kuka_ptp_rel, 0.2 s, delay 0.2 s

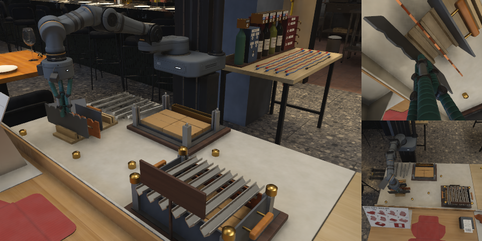R joints 10 -20 64 38 -28 93 66, 718 55 102, 0 0 -100, -99 -11 0, 10. Torso joints 720. Base. Camera 1200 1071 544, -67 -61 -41, -67 74 0

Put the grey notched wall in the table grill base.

PTP_REL {A1 1.87, A2 -6.11, A3 -6.13, A4 7.04, A5 0.57, A6 -1.28, A7 5.23}
GRIP(0.0)
